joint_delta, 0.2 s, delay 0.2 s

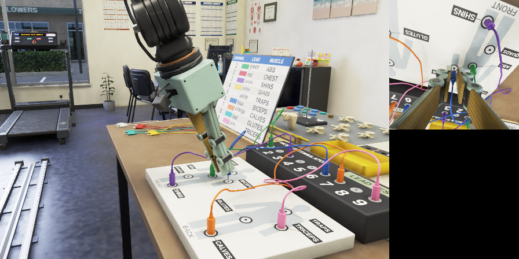R joints 42 51 104 65 22 -112, 748 -489 858, 41 8 -91, -18 98 0, 12. Torso joints 164. Base. Camera 454 -1122 1117, 33 91 -25, 94 -34 0

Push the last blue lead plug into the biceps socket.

R500507500519496481488 B500500500
